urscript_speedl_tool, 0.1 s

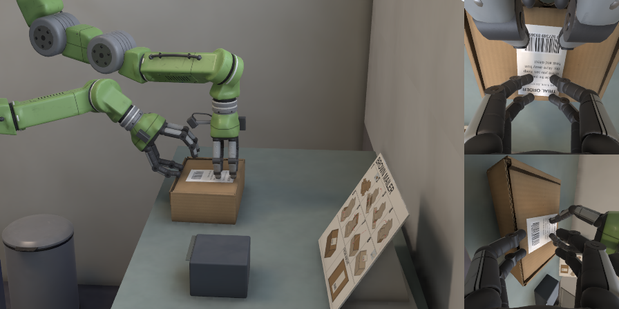R -110 626 1626, 78 62 -6, 62 -78 -6, 48, tips 19 -32 146, 18 32 147, -18 31 147, -18 -35 146. L -11 649 1618, 3 100 -1, 8 1 100, 26, tips 19 20 147, 18 -21 147, -18 -20 147, -18 20 146. Base. Camera 1519, 0 35 94, 100 0 0

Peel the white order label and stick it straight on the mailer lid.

speedl(in_tool([-0.003, 0.019, -0.018, 0.00, 0.00, 0.00]), a=5) # right
rq_move(173) # right
set_thumb([0.000, 0.030, 0.010]) # right
set_index([0.000, -0.030, 0.000]) # right
set_middle([0.000, -0.030, 0.000]) # right
set_ring([0.000, 0.081, 0.009]) # right
speedl(in_tool([0.000, 0.000, 0.000, 0.00, 0.00, 0.00]), a=5) # left
rq_move(195) # left
set_thumb([0.000, 0.000, 0.000]) # left
set_index([0.000, 0.000, 0.000]) # left
set_middle([0.000, 0.000, 0.000]) # left
set_ring([0.000, 0.000, 0.000]) # left
set_base([0.000, 0.000, 0.00])
